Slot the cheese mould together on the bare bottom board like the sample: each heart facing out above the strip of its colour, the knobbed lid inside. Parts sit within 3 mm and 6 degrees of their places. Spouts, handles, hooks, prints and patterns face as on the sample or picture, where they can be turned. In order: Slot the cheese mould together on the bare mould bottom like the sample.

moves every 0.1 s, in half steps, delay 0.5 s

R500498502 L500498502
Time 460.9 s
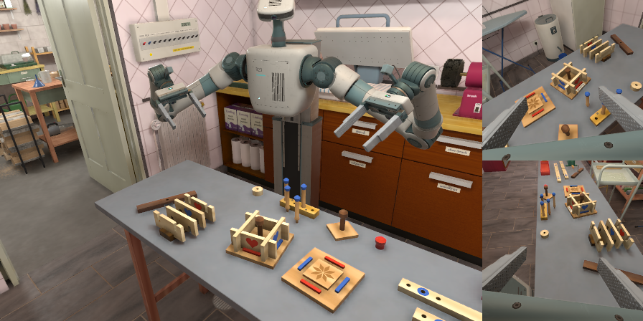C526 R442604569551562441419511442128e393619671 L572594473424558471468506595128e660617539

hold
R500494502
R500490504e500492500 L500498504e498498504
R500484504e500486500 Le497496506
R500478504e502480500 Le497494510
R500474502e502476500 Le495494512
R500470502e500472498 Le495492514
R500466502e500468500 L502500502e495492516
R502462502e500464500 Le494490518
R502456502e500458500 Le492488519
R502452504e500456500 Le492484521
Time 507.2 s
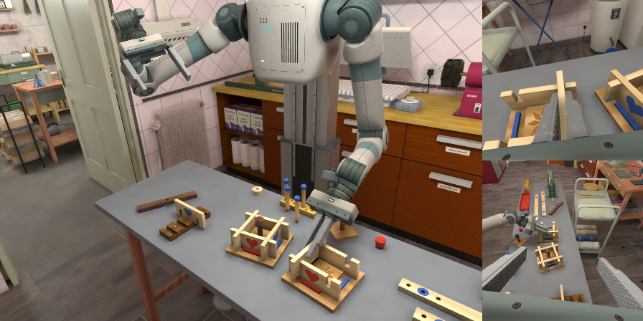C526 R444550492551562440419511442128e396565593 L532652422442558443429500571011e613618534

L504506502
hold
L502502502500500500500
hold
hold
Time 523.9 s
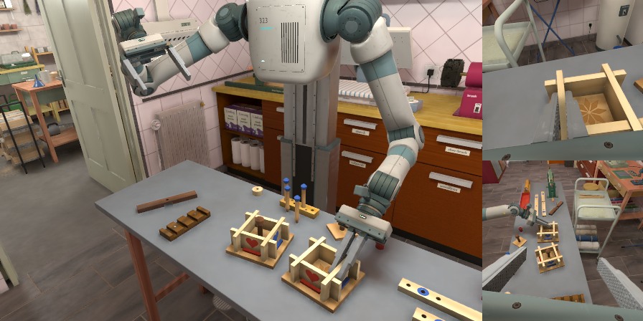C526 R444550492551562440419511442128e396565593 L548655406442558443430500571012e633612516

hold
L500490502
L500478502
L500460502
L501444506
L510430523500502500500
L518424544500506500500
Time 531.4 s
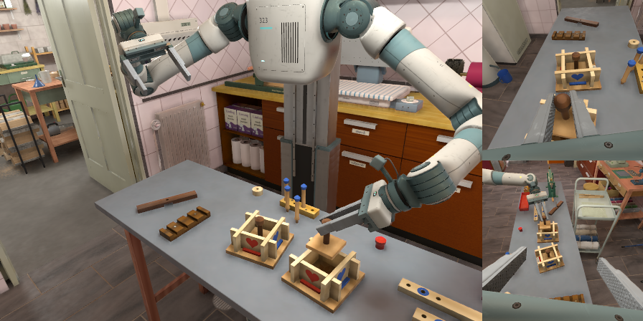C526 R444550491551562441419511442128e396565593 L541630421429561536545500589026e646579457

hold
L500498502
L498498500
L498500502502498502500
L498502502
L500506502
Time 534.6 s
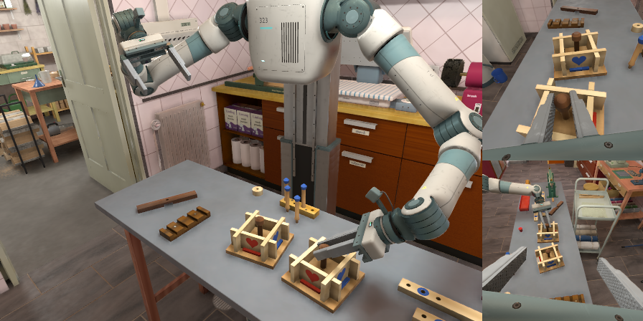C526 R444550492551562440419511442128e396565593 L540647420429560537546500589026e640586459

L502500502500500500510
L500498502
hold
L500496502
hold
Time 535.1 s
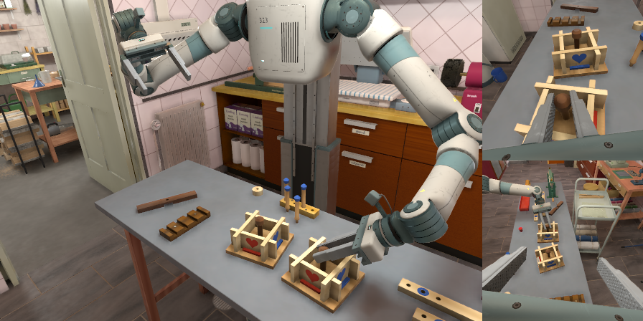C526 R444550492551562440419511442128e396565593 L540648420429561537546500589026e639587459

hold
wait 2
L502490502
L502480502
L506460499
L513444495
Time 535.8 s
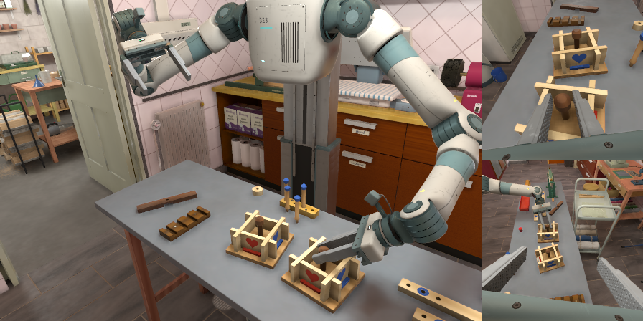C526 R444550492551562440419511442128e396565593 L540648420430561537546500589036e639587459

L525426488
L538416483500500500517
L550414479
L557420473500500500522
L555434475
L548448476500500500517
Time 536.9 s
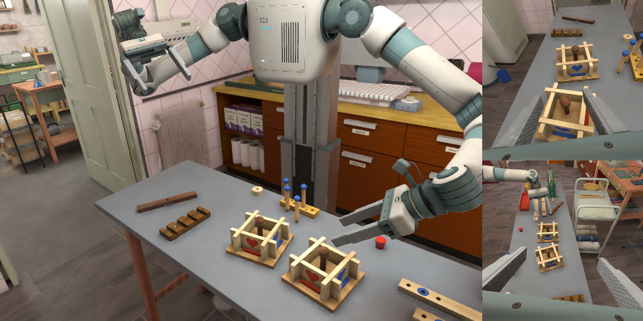C526 R445550492551562440419511442128e396565593 L551626414430561536546500589086e650574456

hold
hold
hold
hold
hold
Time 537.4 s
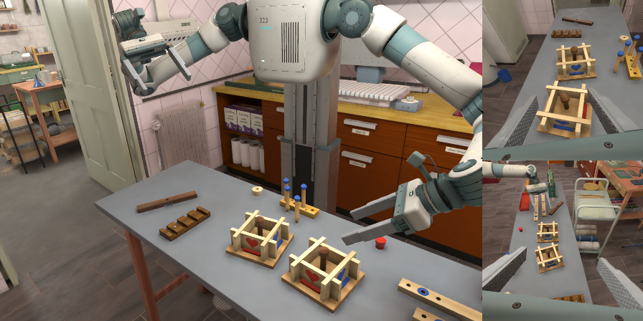C526 R445550491551562440419511442128e396565593 L555622411430561537546500589089e653569455

hold
hold
hold
hold
hold
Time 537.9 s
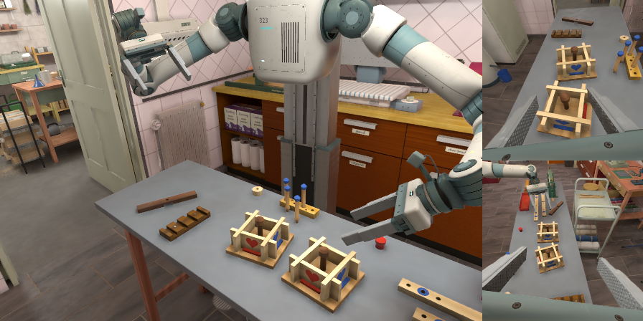C526 R445550491551562440419511442128e396565593 L555622411430561537546500589089e653569455

hold
hold
hold
hold
hold
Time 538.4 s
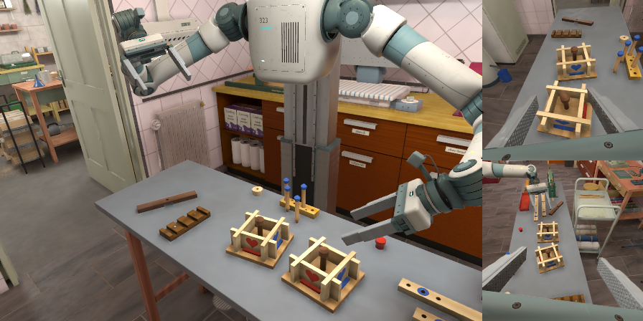C526 R445550491551562440419511442128e396565593 L555622411430561537546500589089e653569455

done
